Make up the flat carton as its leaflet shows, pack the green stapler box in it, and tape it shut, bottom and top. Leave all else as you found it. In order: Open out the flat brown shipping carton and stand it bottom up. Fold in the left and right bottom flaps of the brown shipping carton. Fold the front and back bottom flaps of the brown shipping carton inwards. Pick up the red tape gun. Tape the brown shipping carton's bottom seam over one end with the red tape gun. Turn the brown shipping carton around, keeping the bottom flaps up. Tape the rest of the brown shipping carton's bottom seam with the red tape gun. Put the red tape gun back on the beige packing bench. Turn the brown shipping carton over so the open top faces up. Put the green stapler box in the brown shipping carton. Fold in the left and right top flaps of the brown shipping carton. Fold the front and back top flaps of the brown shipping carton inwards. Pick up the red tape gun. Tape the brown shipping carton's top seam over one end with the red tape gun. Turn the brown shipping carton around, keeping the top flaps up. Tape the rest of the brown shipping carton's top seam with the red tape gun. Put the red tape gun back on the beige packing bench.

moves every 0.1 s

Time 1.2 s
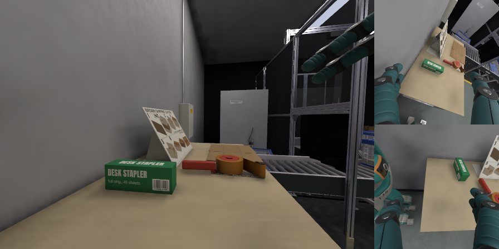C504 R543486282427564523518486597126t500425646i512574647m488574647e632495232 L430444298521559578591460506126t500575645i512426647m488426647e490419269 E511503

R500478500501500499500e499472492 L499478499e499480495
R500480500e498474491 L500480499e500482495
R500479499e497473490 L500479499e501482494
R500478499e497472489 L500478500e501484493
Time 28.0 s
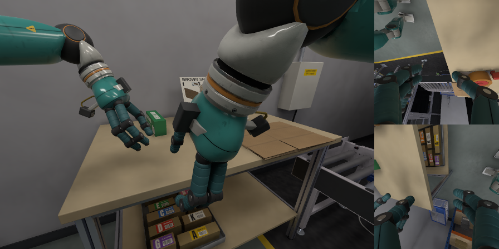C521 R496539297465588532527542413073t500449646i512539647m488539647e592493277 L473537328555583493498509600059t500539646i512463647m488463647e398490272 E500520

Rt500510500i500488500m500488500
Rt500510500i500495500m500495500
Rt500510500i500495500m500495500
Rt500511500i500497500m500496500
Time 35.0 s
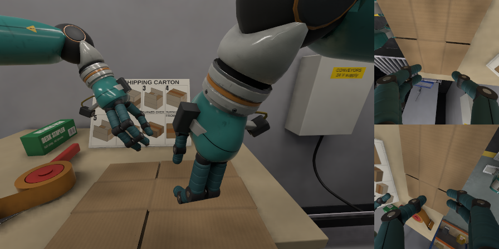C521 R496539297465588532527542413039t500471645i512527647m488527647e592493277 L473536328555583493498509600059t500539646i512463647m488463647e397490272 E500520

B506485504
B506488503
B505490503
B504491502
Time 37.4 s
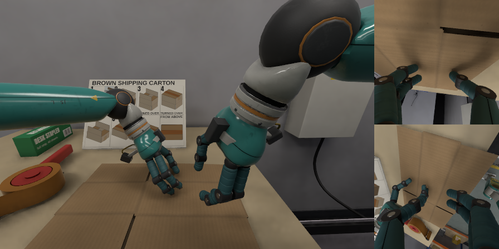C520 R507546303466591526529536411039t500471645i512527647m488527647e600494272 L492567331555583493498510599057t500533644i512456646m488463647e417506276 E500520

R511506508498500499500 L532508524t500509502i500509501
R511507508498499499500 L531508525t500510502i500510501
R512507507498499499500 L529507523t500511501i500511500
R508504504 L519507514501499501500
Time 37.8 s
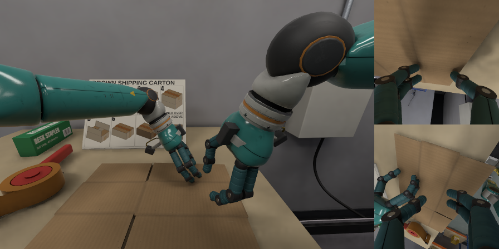C520 R512549305467592522530533410039t500471645i512527647m488527647e603494271 L504567340555583493497510599058t500536645i512459647m488463647e438503281 E500520

Lt500510501i500510500
Li500509500
Lt500506501
R500500502 Lt500503501i500505500m500501500
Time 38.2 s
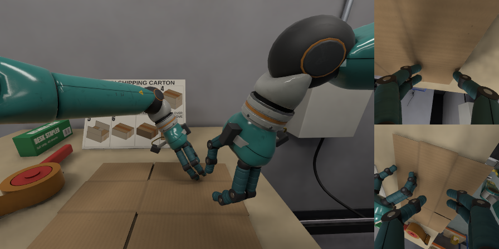C520 R512550305467592522530533410039t500471645i512527647m488527647e603494270 L506567341555583494496509599061t500541646i512463647m488463647e441502281 E500520

Lt500496500m500503500
R499501494500503499500 L499505502t500493499m500505499
R497501481499507496500 L499502501i500506499
R494503472499511493500 L499498500t500495499i500505499m500502499
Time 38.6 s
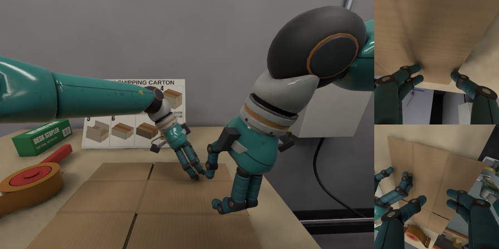C521 R512550300472593523525531408039t500471645i512527647m488527647e602494271 L506567341555584494496510599054t500536645i512462646m488467646e441502281 E500520

R489505470500512492500 L499494501t500498500i500504500m500499500
R484509472500512492500e467509514 L500489501t500504501i500498501m500495501
R480511475499512492500e460510515 L501487500i500497501
R477513479499512491500 L500487500
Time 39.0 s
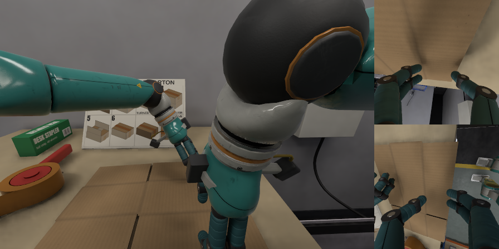C521 R505554288488596526512528405039t500471645i512527647m488527647e589498276 L506563342554584495496509600058t500538646i512463647m488463647e438500281 E500520

R474515483499513491500 L499487500
R469518487499510493500 L491484498
R462523489498505497500 L476481497
R460524493 L469483496
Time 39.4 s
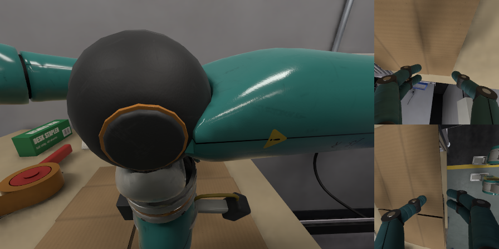C521 R491562283499597525503525403039t500471645i512527647m488527647e568505279 L500555341554584495496509600059t500539646i512462647m488462647e431498282 E500520

R464522497499500500500 L476490497
R472516503 L488496498499500499500
R481510509501500500500
R489504514502500500500 L496501499
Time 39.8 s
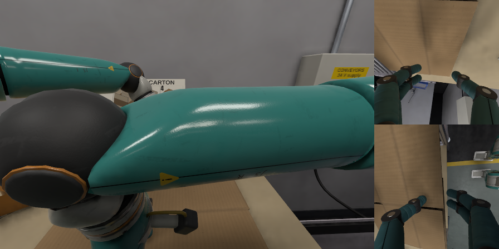C521 R480568285500597525503525403039t500471645i512527647m488527647e555509278 L495553340555583494496509599059t500539646i512462647m488462647e424497281 E500520

R495501515503500501500 L490502499
R499500514503499501500 L483504498
R500500512503499500500 L479505497500501500500
R500499513503500500500 L479504498
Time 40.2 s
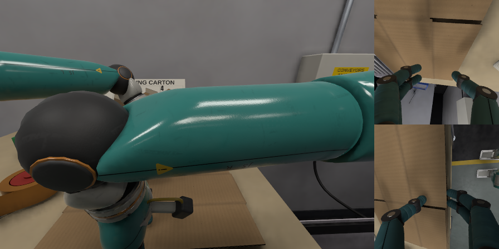C521 R479568291499596529503529404039t500471645i512528647m488528647e554507278 L487554339555583494497509600059t500539646i512462647m488462647e419498279 E500520

R500499517503500500500 L484503499
R500499521504500500500 L490502499
R500499522505500500500 L496501499
R500500517504500500500
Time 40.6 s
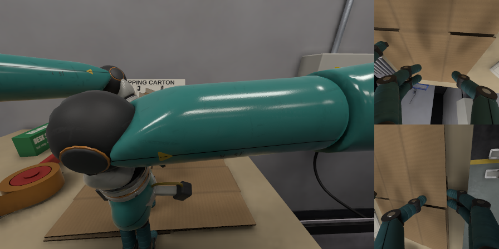C521 R479568300499594535503535406039t500471645i512528647m488528647e554506279 L484555339555583494497509600059t500539646i512462647m488462647e415498278 E500520

R500500508
hold
hold
hold
R504498494500500501500 L500513501
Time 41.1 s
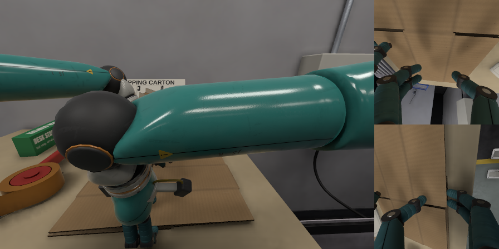C521 R479567301499593536503536407039t500471645i512528647m488528647e554505279 L484555339555583494497509600059t500539646i512462647m488462647e415498278 E500520

R509495489500499501500 L500524502500499500500
R514497492499494504500 L500522501
R516499497497488507500 L500511501
R518500499496486508500 L500506500
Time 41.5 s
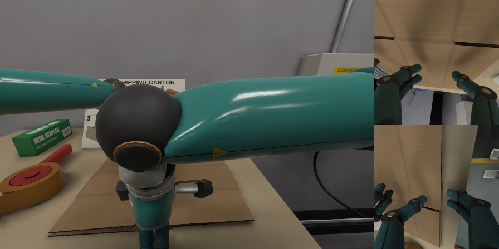C521 R485566298488594533511534407039t500471645i512528647m488528647e564505279 L484563339555583495496509599059t500539646i512462647m488462647e418501278 E500520

R519501499496486508500 L500505500
R517501499497485508500 L500505500
R514501500497486508500 L500505500
R509502500497489507500 L500506500
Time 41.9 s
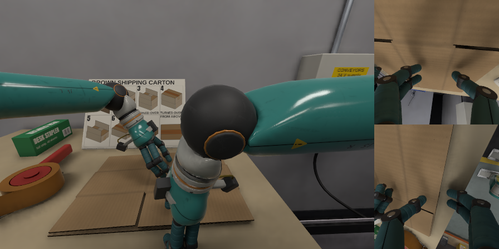C521 R491566297471593525526533409039t500471645i512528647m488528647e581504277 L484565340555583495496509599059t500539646i512462647m488462647e419502277 E500520

R505504501498492505500 L500508500
R502507501 L500510500
R501510500 L500509500
R500508499500499500500e499500500 L500509499t500501500
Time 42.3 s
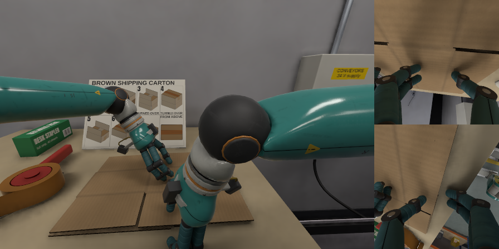C520 R492568297467592522530533410038t500471645i512524645m488528647e585505275 L484567340555583495496509600059t500538646i512461647m488462647e420503278 E500520

Ri500503501 Li500501500
Ri500506503 L500509499499500501500
Ri500507503
R500504504i500508504 Lt500502500i500502500
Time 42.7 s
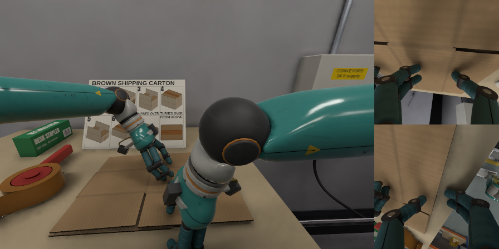C520 R492569297467592522531532411037t500471645i512523644m488528647e585504276 L484567340555583495496509600059t500538645i512461646m488462647e420503278 E500520

R500503507i500509504
R500503511500500500500i500510504
R501503514i500510504 L499508500i500502501
R502503514501499500500i500510503 Lt500501501
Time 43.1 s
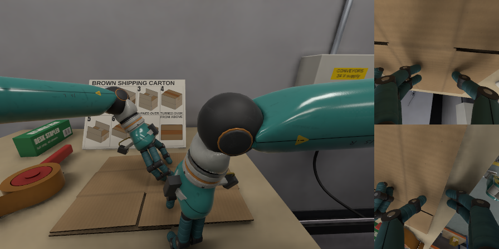C520 R492568301467592521531532411039t500471645i512526646m488528647e584503277 L484567340555583495496509600059t500539645i512462646m488462647e420503278 E500520

R503502511504499501500i500510503
R503502507508499502500
R503503503511499503500i500508502 Lt500502501i500502501
R503503501513500504500
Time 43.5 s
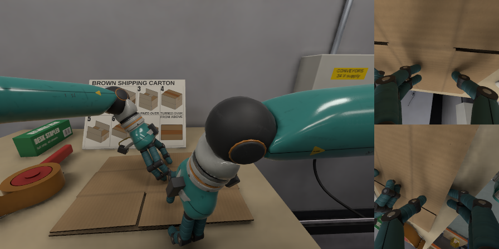C520 R492567302463588530532543415041t500471645i512530647m488528647e586504275 L484567340555583495496509600059t500538645i512462646m488462647e420503278 E500520

R504504501514500505500i500505502 Lt500502501i500502501
R503504500514500505500
R503503500513500504500
R502501502511501504500i500505502 Li500503501
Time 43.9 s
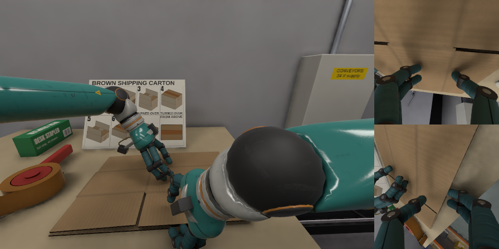C520 R492566301457578545528559425040t500471645i512530647m488528647e591510270 L484567340555583495496509600059t500538646i512462647m488462647e420503278 E500520

R502498503507501503500 Lt500503501
R501496504504500501500i500503501
R501494504502500500500
R500492504500501500500i500499500
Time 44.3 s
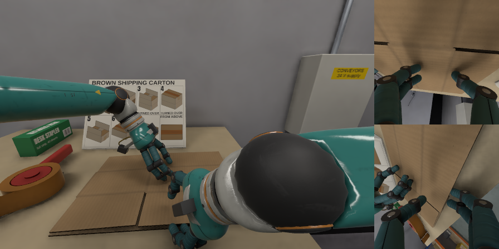C520 R493564301456575549527563427043t500471645i512536649m488528647e593511269 L484567340555583495496509599059t500538646i512462647m488462647e420503278 E500520

R500491505498502499500i500496499e498489507
R500491505497502499500i500493499
R500494504i500491498 Li500503500
Ri500489498
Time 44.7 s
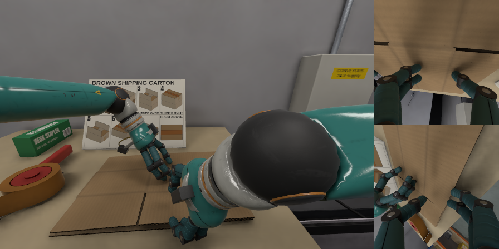C520 R493561302458577548526560425043t500471645i512535648m488528647e592508271 L484567340555583495495509599059t500538646i512462647m488462647e420503278 E500520

Ri500489498 Lt500504500
Ri500488498
R499498503i500487497
R499492504500501500500i500487497 Li500502500
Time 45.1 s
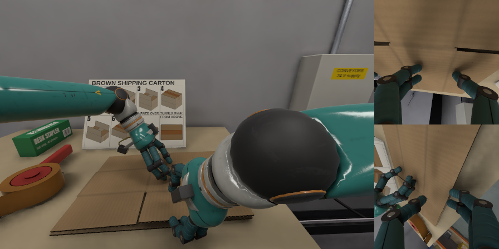C520 R493560302458578547526560424042t500471645i512532647m488528647e592508271 L484567340555583495495509599060t500540646i512464647m488462647e420503278 E500520

R499485505500502500500i500487497 Lt500502500
R499481507500505500500i500487497
R499481508500508500500i500486497 Lt500501500
R498482511499509500500i500485496 Li500500501
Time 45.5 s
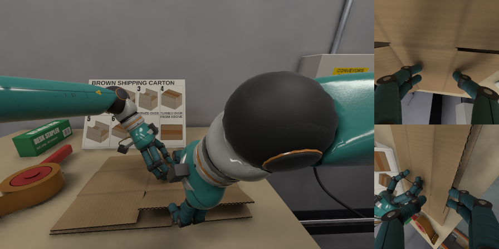C520 R493554304463578550520559422041t500471645i512531647m488528647e590506273 L484567340555583495495510599060t500541645i512464646m488462647e420503278 E500520

R498483513499509500500i500485496 Lt500500501
R499484515499508500500i500485496 Lt500499500i500499501
R499486514499506500500i500485496e493490508
R499491511
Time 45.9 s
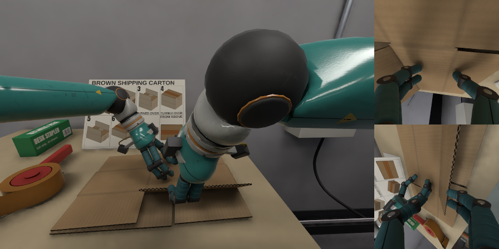C520 R493548309468580552512557419039t500471645i512527646m488528647e587502276 L484567340555583495495509599060t500540645i512464646m488462647e420503278 E500520

R499496506500501500500 Lt500499500i500498501
Ri500489497 L499509498t500499500
Lt500498500
R499500500500501500500i500491498 Li500498501
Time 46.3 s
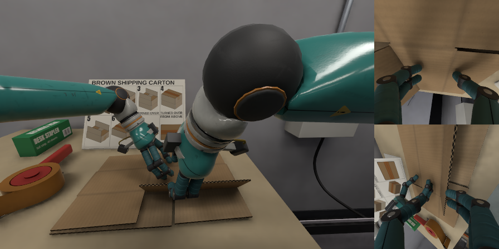C520 R493548309468580551512557419038t500471645i512525646m488528647e586502276 L484567340555583495495509599060t500540645i512463646m488462647e420503278 E500520

R500504492499505498500
R500510484498509497500i500492498 Li500498501
R500516482498508495500i500497500 Lt500498501i500498501
R500522484497506494500i500507502
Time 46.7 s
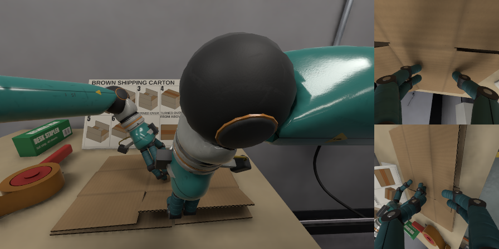C520 R493553303478583552506554416035t500471645i512518645m488528647e582505276 L484567340555583495495509599060t500539645i512463646m488462647e420503278 E500520

R500525489497504494500i500509502
R499525494497503494500i500508502 Li500498501
R499522499498503495500i500505501 Lt500498500
R499518505499503496500
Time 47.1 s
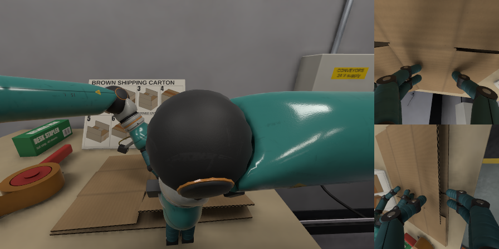C520 R493563301487586550506551414039t500471645i512527647m488528647e576510275 L484567340555583495495509600059t500539646i512463647m488462647e420503278 E500520

R499511511500502497500e493499502
R499504516502500499500e498495503 Li500498501
R499498517503498503500
R500495514503497506500
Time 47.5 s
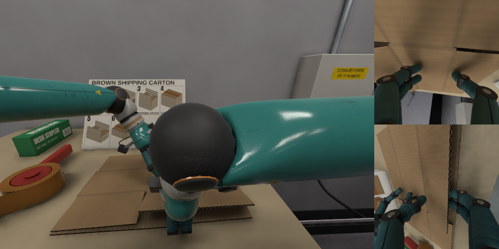C520 R493564307486584552506553416039t500471645i512527647m488528647e575509276 L484567340555583495495509600059t500539646i512462647m488462647e420503278 E500520

R502489510501494509500
R502484508498493511500
R501481511493495508500
R500480517489498502500
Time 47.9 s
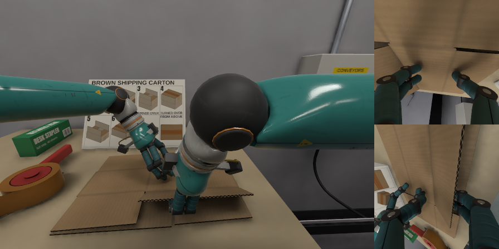C520 R493557311473585546506549413041t500471645i512529647m488530647e583506275 L484567340555583495495509599059t500539646i512462647m488462647e420503278 E500520

R499482523486500499500 Li500497501
R498486525484500499500i500498499m500496499
R498491524486500500500i500496499m500494499
R499497519492500500500i500494499m500493499
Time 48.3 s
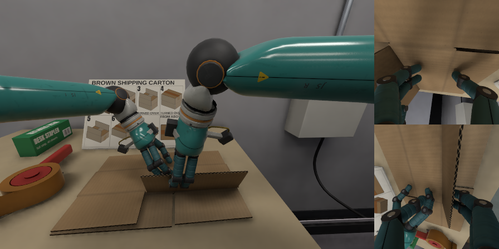C520 R492553320473592528507530405044t500471645i512532647m488532647e579499280 L484567340555583495495509599059t500539646i512462647m488462647e420503278 E500520

R500507503500501500500i500493499m500492498
R502514488506501500500i500493499m500491498
R507517481508500500500i500493499e515511492
R512515481509500500500i500495499m500493499e519510490
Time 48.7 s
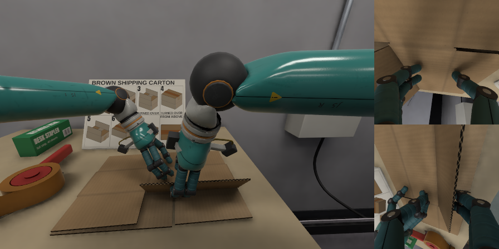C520 R494557315473590534507537408038t500471645i512526646m488527646e581501278 L484567340555583495495509599059t500539646i512462647m488462647e420503278 E500520

R518513483509500500500e522510488
R519511486507500501500i500501500 Lt500498499i500497500
R513507492504500501500i500503501m500498500
Rm500501501
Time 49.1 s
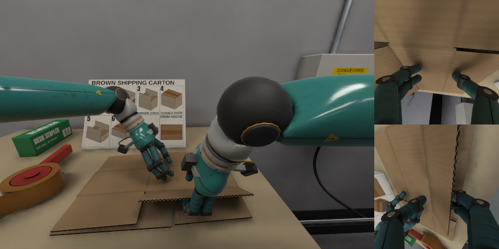C520 R500561310472586543506546411036t500471645i512526646m488523646e590505273 L484567340555583495495509599059t500539645i512462646m488462647e420503278 E500520

Rm500504501
Rm500504501 Lt500498500i500497501
R500500500i500501500
Rt500503500i500497500m500497500 Lt500498501
Rt500505500i500495500m500495500
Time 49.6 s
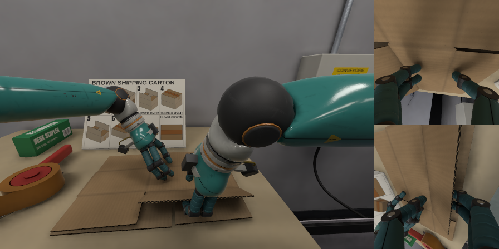C520 R500561310472586542506546411038t500471645i512527647m488526647e590505273 L484567340555583495495509599059t500539645i512462646m488462647e420503278 E500520

Rt500505500
Rt500505500i500495500m500495500
Rt500505500i500495500m500500499
Rt500505500i500495500m500500499 Li500498502
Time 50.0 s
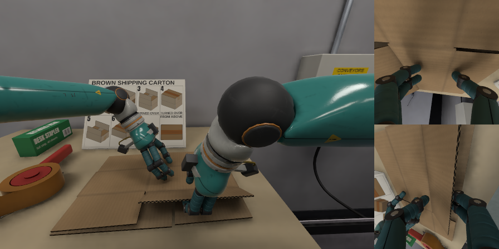C520 R500561310472586542506545411027t500478645i512521647m488523647e590505273 L484567340555583495495509600059t500539645i512462646m488462647e420503278 E500520

Rt500505500i500495500m500501500
Rt500505500i500499500
Rt500505500
Rt500505500 Li500497501
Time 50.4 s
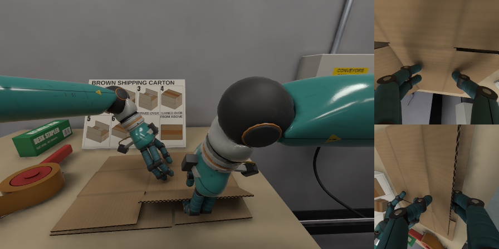C520 R500561310473586542506546411021t500484645i512520647m488524647e590505273 L484567340555583495495509599059t500539646i512463647m488462647e420503278 E500520

Rt500505500
Rt500505500
Rt500505500
Rt500505500
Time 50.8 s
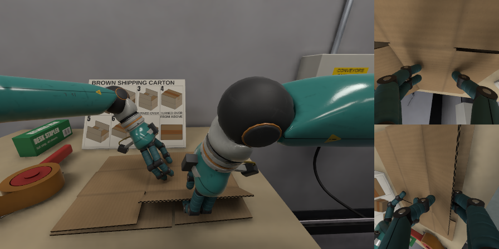C520 R500561310473586542506546411015t500489645i512520647m488524647e590505273 L484567340555583495495509599059t500539646i512462647m488462647e420503278 E500520

Rt500505500
Rt500501499i500497499m500498499 Li500497500
Rt500507496i500491497m500492498
Rt500514491i500485494m500485495
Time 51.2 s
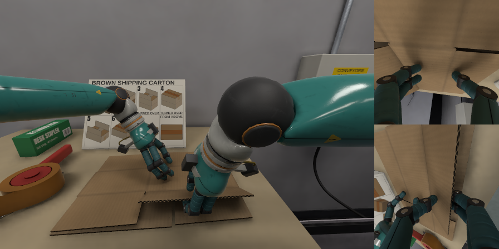C520 R500561310473586542506545411009t500494644i512518647m488522646e590505273 L484567340555583495495509599059t500539646i512462647m488462647e420503278 E500520

Rt500520487i500480492m500481493 Lt500498500
Rt500516490
R500500500t500515491i500484494m500486495
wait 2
Rt500515491 Lt500499500
hold
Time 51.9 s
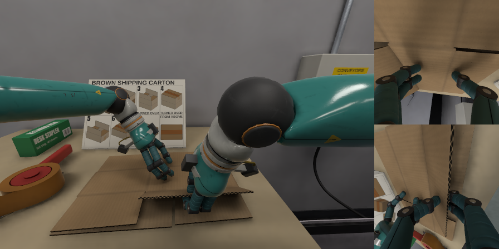C520 R500561310473586542506546411000t500499641i512513645m488516645e590505273 L484567340555583495495509600059t500538645i512462646m488462647e420503278 E500520

hold
L497496497t500494500i500504501m500505500
R500500501499500499500 L495484497t500495500i500505500
R500498502496500499500 L493474499t500495500i500505500m500505500
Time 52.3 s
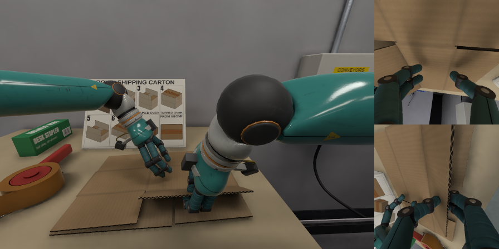C521 R500560310473587541507545411000t500499641i512513645m488516645e590504273 L483562340555584495496509599052t500534646i512465647m488466647e418502277 E500520

R500497502493500500500 L490474499t500495500i500505500m500505500
R500494503488500499500 L486481499t500495500i500505500m500505500
R501490505485501499500 L485487498t500495500i500505500m500505500
R506491504487501500500i500483492m500485494 L490490495t500495500i500505500m500505500
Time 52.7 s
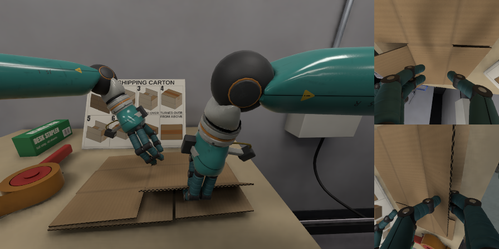C521 R501557312474593526506529404000t500500641i512513645m488516645e588500276 L477554339555584495495509599042t500529646i512470647m488471647e412497277 E500520

R514497502492501500500 L497493491t500495500i500505500m500506500
R522501501 L503496488t500495500i500505500m500506500
R525502500498501500500 L506498486t500495500i500505500m500506500
R527503500 L508500486t500495500i500505500m500506500
